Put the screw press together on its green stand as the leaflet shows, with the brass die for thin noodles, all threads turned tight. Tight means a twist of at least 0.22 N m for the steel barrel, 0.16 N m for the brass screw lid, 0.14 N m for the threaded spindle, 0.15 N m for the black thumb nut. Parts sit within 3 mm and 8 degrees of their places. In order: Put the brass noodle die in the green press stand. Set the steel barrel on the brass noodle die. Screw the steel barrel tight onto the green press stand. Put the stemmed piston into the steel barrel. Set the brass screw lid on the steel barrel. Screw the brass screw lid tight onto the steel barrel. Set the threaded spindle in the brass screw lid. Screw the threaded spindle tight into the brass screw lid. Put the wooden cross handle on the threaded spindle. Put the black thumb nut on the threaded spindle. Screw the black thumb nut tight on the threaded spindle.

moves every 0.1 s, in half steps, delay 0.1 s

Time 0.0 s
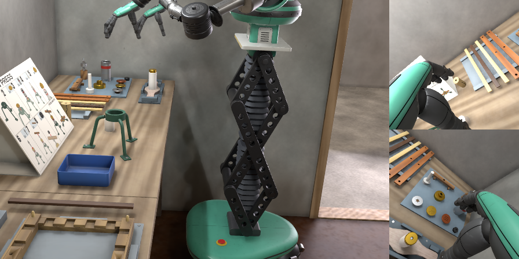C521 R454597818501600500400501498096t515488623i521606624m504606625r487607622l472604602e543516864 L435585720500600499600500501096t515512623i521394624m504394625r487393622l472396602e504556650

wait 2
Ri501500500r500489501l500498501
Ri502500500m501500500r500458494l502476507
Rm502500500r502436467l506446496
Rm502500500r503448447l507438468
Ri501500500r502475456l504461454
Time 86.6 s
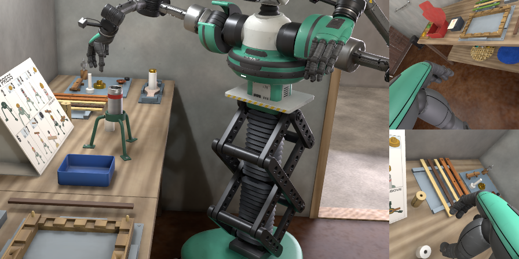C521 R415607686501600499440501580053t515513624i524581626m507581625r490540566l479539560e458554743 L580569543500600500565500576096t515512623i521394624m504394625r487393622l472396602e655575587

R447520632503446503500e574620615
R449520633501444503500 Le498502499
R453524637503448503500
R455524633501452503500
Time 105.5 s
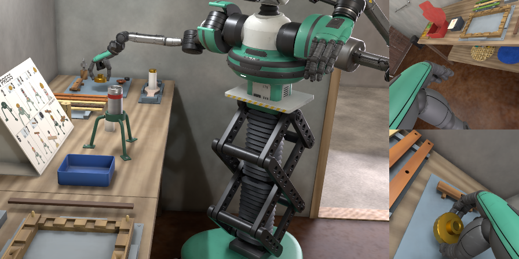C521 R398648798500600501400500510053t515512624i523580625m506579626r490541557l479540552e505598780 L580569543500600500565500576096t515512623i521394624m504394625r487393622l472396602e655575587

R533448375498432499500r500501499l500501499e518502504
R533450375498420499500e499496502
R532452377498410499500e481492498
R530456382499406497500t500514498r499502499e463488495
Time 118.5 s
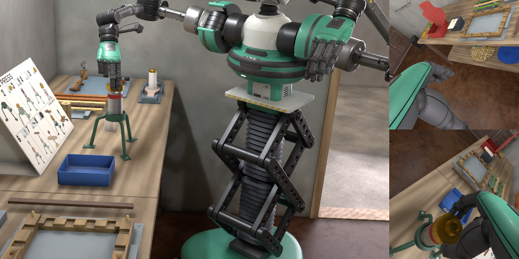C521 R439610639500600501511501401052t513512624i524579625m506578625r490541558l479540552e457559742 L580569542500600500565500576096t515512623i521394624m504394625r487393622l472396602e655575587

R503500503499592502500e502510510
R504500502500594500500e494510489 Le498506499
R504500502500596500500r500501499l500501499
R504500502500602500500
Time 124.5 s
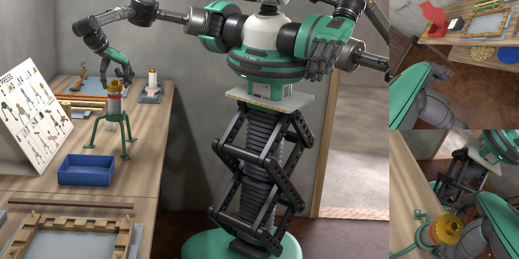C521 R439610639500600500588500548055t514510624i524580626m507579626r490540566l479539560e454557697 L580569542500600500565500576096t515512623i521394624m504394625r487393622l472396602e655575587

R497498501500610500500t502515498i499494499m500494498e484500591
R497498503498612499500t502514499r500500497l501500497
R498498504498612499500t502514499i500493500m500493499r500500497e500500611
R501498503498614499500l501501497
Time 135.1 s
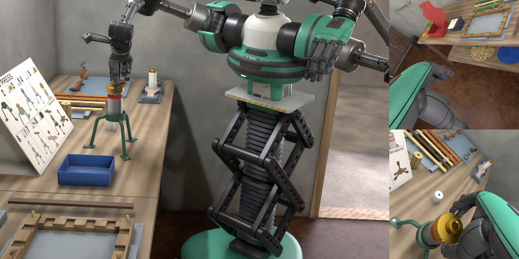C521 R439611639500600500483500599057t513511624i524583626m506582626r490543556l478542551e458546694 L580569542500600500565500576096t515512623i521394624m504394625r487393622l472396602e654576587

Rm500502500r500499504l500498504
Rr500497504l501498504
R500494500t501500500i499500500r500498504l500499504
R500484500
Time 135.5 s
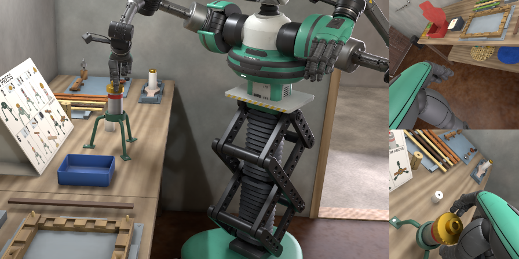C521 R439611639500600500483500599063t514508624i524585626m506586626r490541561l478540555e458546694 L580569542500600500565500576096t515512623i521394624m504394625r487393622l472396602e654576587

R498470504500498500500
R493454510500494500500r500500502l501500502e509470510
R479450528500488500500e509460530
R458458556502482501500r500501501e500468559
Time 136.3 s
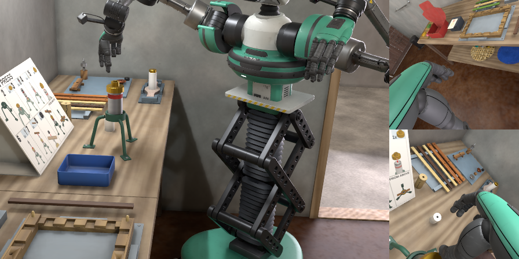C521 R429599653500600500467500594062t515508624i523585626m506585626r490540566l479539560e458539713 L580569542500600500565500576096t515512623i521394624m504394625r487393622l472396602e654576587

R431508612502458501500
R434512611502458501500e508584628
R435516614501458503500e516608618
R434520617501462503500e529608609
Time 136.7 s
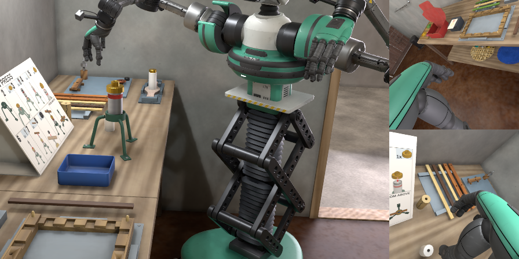C521 R412600680501600499437501578062t515508624i523585626m506585626r490540566l479539560e458551740 L580569542500600500565500576096t515512623i521394624m504394625r487393622l472396602e654576587

R435520618501468503500
R439520620501474503500
R442522619501480503500e546566559
R444524619502486501500
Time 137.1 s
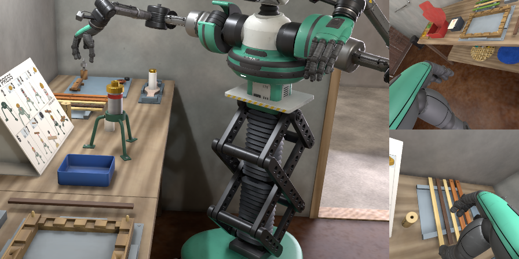C521 R400604702501600499421501561062t515508624i523585626m506585626r490540566l479539560e466573760 L580569543500600500565500576096t515512623i521394624m504394625r487393622l472396602e654576587

R445526622502492501500
R447528621501496503500
R449530622501498503500e530530522
R451530623e522526514
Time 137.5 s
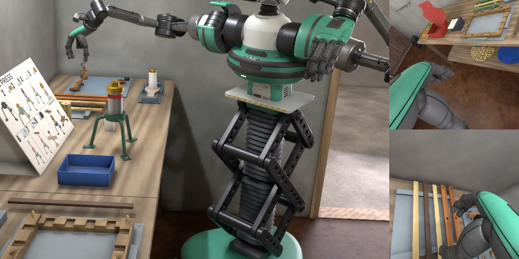C521 R388610731501600500415501553062t515508624i523585626m506585626r490540566l479539560e475581769 L580569542500600500565500576096t515512623i521394624m504394625r487393622l472396602e655576587

R453532623e518518510
R455534622e512508507
R458536621501500503500e505500504
R462538621e498500499
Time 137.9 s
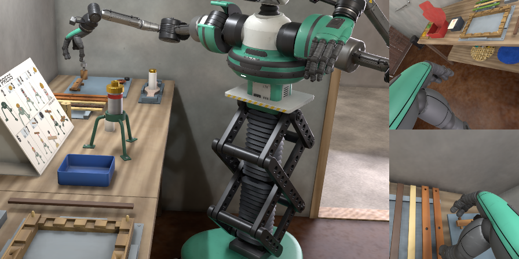C521 R378617757501600500415501552062t515508624i523585626m506585626r490540566l479539560e479585771 L580569543500600500565500576096t515512623i521394624m504394625r487393622l472396602e655576587

R467534615e492498494
R473534602
R478530584
R485526565
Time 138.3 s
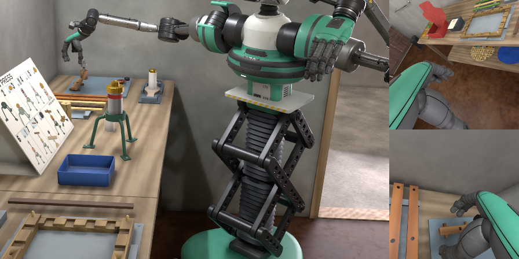C521 R371625781501600500415501552062t515508624i523585626m506585626r490540566l479539560e477584770 L580569543500600500565500576096t515512623i521394624m504394625r487393622l472396602e655576587

R490520548
R493516530
R496510514
R498502504500500500500
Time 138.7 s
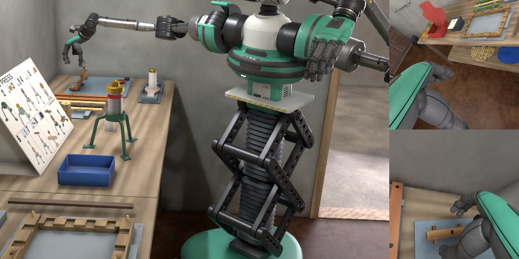C521 R369630792500600500415500552062t515508624i523585626m506585626r490540566l479539560e474582768 L580569543500600500565500576096t515512623i521394624m504394625r487393622l472396602e655576587

hold
hold
hold
B499499500
B495496500
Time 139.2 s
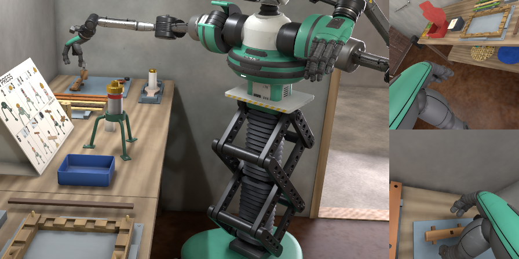C521 R369631793500600500415500552062t515508624i523585626m506585626r490540566l479539560e474582767 L580569543500600500565500576096t515512623i521394624m504394625r487393622l472396602e655576587

B489491500
B483485500
B478480500
B473476500
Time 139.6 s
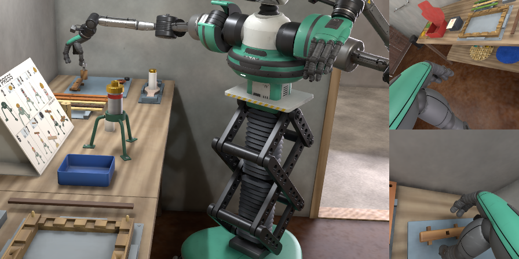C521 R369630798500600500415500552062t515508624i523585626m506585626r490540566l479539560e474582773 L580570547500600500565500576096t515512623i521394624m504394625r487393622l472396602e655576593

B469473500
B466471500
R501500503 B464469500
B464469500
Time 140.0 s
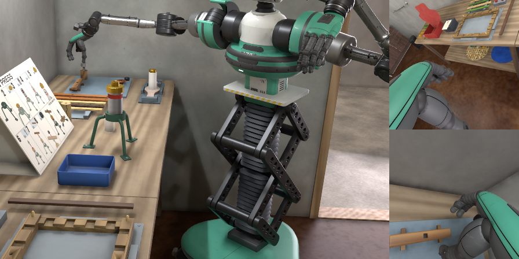C521 R368631816500600500415500552062t515508624i523585626m506585626r490540566l479539560e474582790 L580569565500600500565500576096t515512623i521394624m504394625r487393622l472396602e654576610

B464469500
B465470500
B468472500
B472475500
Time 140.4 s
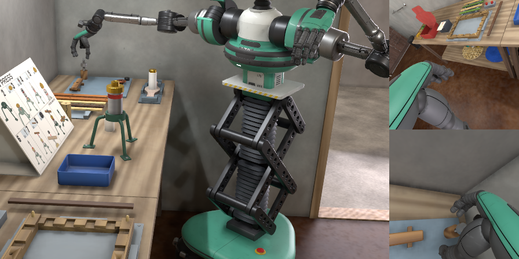C521 R368631837500600500415500552062t515508624i523585626m506585626r490540566l479539560e473582811 L580569586500600500565500576096t515512623i521394624m504394625r487393622l472396602e654576631

B475478500
B480483500
B486488500
B492493500
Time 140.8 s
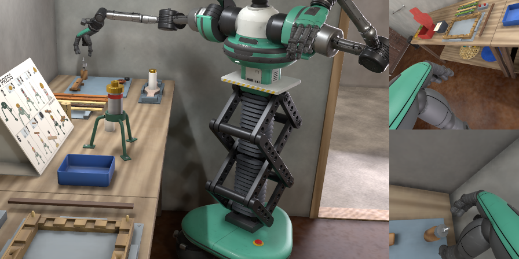C521 R368631850500600500415500552062t515508624i523585626m506585626r490540566l479539560e473582826 L580569600500600500565500576096t515512623i521394624m504394625r487393622l472396602e654576645

hold
hold
hold
hold
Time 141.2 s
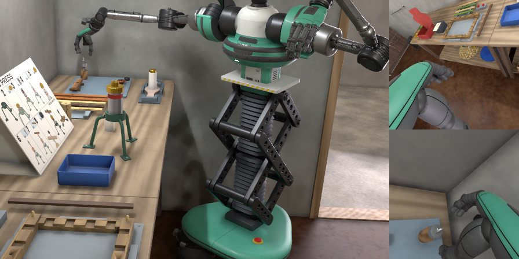C521 R368631854500600500415500552062t515508624i523585626m506585626r490540566l479539560e473582828 L580569604500600500565500576096t515512623i521394624m504394625r487393622l472396602e654576648

hold
R497512503t500502500i500499500m500498500
R494524499t500506500i500493500m500495500
R495538498i500490500m500495500
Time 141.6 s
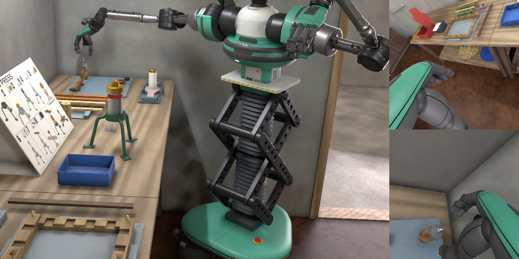C521 R368632854500600500415500552062t515508624i523585626m506585626r490540566l479539560e473582828 L580569604500600500565500576096t515512623i521394624m504394625r487393622l472396602e654576648

R498550499t500505500i500496500m500495500
R501552503t500504500i500496500m500494500
R499542502t500504500
R500528500t500499500i500499500m500499500
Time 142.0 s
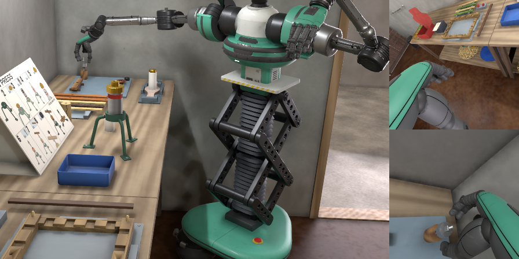C521 R367642854500600500415500552049t515515624i523578626m506579626r490540566l479539560e471582826 L580569603500600500565500576096t515512623i521394624m504394625r487393622l472396602e654576648

R500516500t500505500i500497500m500497499l500500499
R500508500t500501500i500499500m500499500l500501500
Rt500505499i500497499m500497499
Rt500501500i500501500m500501500l500500501
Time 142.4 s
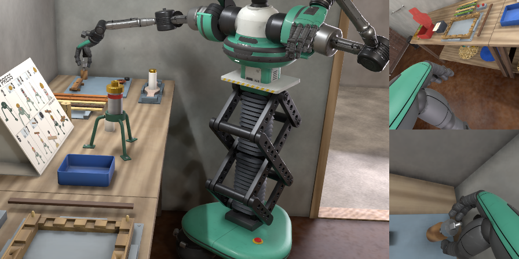C521 R367646854500600500415500552042t515518624i523575626m506575625r490540566l479539559e470582825 L580569603500600500565500576096t515512623i521394624m504394625r487393622l472396602e654576648

Rt500500501m500501500
Rt500501500i500498500m500498500
Rt500505500i500495500m500495500
Rt500506500
Ri500495500m500495500
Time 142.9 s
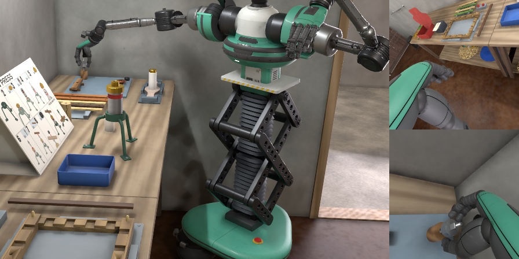C521 R367646854500600500415500552035t515522624i523572625m506572625r490540566l479539560e470582825 L580569603500600500565500576096t515512623i521394624m504394625r487393622l472396602e654576648

Rt500504500i500495500m500495500
Rt500504500i500495500m500495500
Rt500505500i500495500m500495500
Rt500499500i500499500m500495500
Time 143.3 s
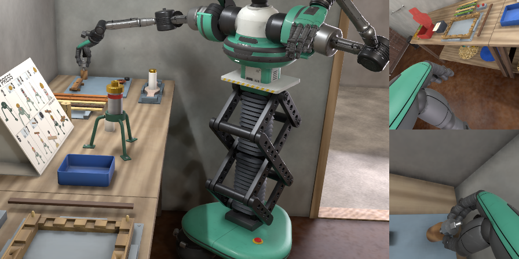C521 R367646854500600500415500552026t515525625i523567626m506566625r490540566l479539560e470582825 L580569603500600500565500576096t515512623i521394624m504394625r487393622l472396602e654576648

Rm500495500
Rt500503499i500498499m500500499
Rt501509498i500496499m500500499l500500499
Rt501514497i500494499m500499499r500500497l500500497
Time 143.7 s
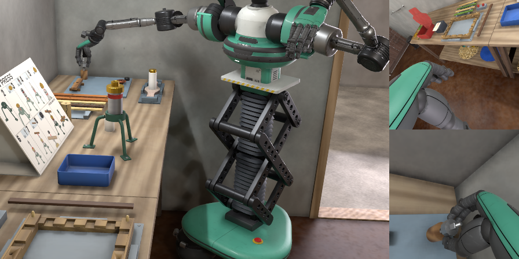C521 R367646854500600500415500552025t515524625i524566625m506563625r490540566l479539560e470582825 L580569604500600500565500576096t515512623i521394624m504394625r487393622l472396602e654576648

R500498500t501513497m500496499l501500497
R500488500i499493499r500500497
R501476498i498492498r500500497l501501497
R501452498
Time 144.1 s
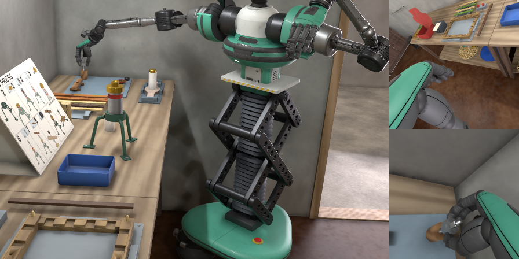C521 R367645854500600500415500552023t515527624i525566626m506563625r490540563l479539557e470582825 L580569604500600500565500576096t515512623i521394624m504394625r487393622l472396602e654576648

R500432500m500495498r500500497
R502428496500498500500t502512497i499491497r500500497l500500498
R506434487500496500500l500500498
R516444463500492500500r500501497l500500498e526516520
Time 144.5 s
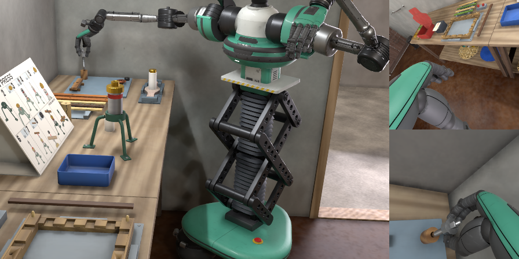C521 R367632853500600500414500551022t515527624i524566626m507563625r491540559l479540554e472581828 L580569604500600500565500576096t515512623i521394624m504394625r487393622l472396602e654576648

R524450436500486500500e532528523
R534452412500480500500l500501498
R543452392500474500500
R548452381500466500500r499501499
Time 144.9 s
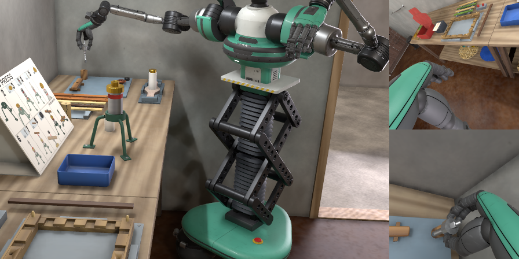C521 R372622841500600500410500543022t515527624i524566626m507563625r491541557l479540552e479585833 L580569604500600500565500576096t515512623i521394624m504394625r487393622l472396602e654576648

R549456377499460497500e521512511
R548460375499452497500e514516504
R547462372498446499500
R548464370499438497500
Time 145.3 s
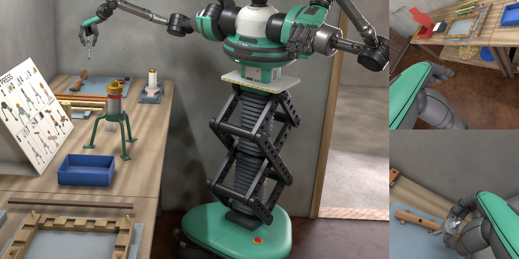C521 R383611812499600501401499511022t515527624i524566626m507563625r490542556l478541551e484589836 L580569604500600500565500576096t515512623i521394624m504394625r487393622l472396602e654575648

R550466371499432497500
R550466371499424497500e482494490
R550466371496416498500e474492484
R550466371496412498500e464482478
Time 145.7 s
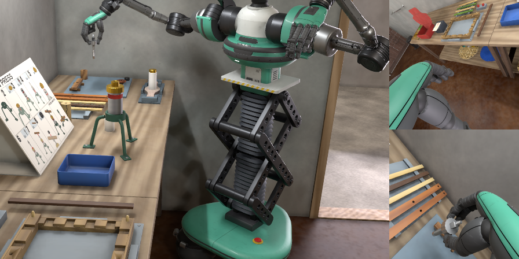C521 R394604785499600501409500460022t515527624i524566626m507563625r490542556l478541551e483588835 L580569604500600500565500576096t515512623i521394624m504394625r487393622l472396602e654575648

R548468370498408499500e456470472
R550468371498406499500e446456463
R550470371499406497500
R551468369499408497500t503512498r500501499l500501500
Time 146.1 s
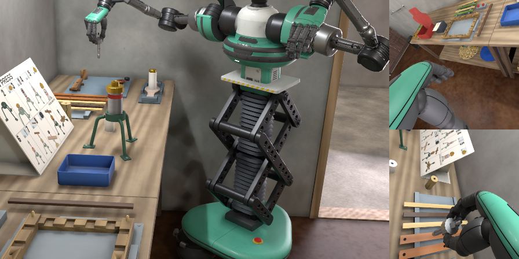C521 R404597758500600501454501411022t515527624i524566626m507563625r490542556l478541551e474582830 L580569604500600500565500576096t515512623i521394624m504394625r487393622l472396602e654576648

R551470369498410499500
R550470371498416499500
R550472371498422499500
R551472369498428499500e457424389
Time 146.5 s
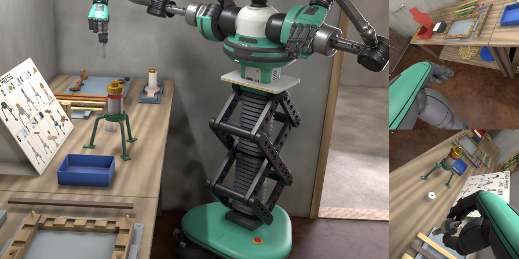C521 R414591730499600501517501402023t516527625i524566625m507562625r490543556l478542551e462565816 L580569604500600500565500576096t515512623i521394624m504394625r487393622l472396602e654575648

R551472369498434499500e468430379
R550472371498444499500e480444376
R551476374498452499500e488460368
R550476376500458500500t502513497m499497499e499472362
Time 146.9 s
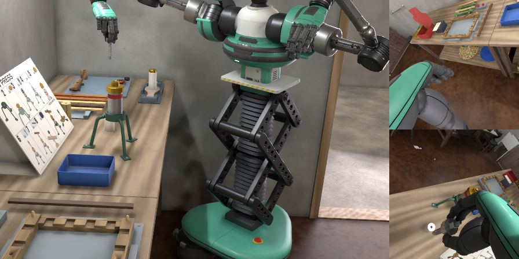C521 R425585702500600500560500420023t516527625i524566625m507562625r490543556l478542551e454551790 L580569603500600500565500576096t515512623i521394624m504394625r487393622l472396602e654575648

R549478377500464500500e511486361
R545482387498472499500e519500371
R541486402498478499500
R532490422500484500500
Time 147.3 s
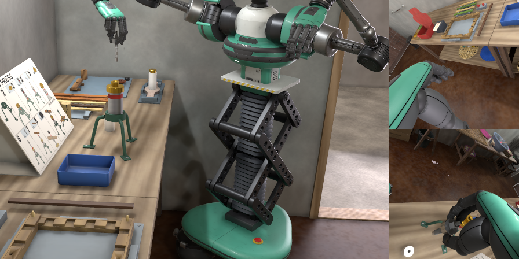C521 R435581676501600500578500438022t516527625i524566625m506562625r490543556l478542551e456547760 L580569603500600500565500576096t515512623i521394624m504394625r487393622l472396602e654575648

R524496441499490502500
R515500461499494502500
R510504478500496500500
hold
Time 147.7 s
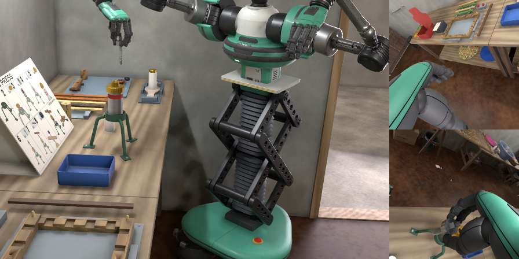C521 R439581665500600501583500444022t516527625i524566625m506562625r490543556l478542551e462549742 L580569603500600500565500576096t515512623i521394624m504394625r487393622l472396602e654575648

hold
R500498500
R500498500t501513497m501498500
hold
